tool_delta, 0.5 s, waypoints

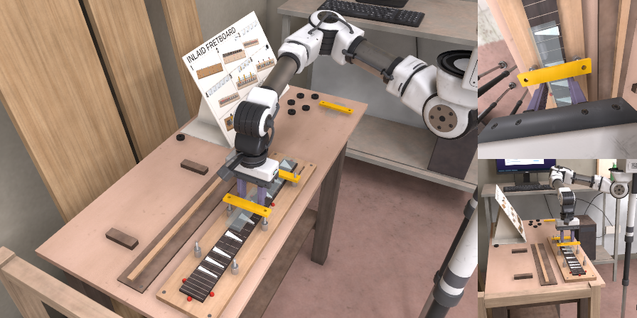R 17 683 713, 0 100 0, -87 0 49, 37. Base. Camera 753, -1 62 79, 100 2 0

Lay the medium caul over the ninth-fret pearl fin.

R500499515499499500463 B500500500
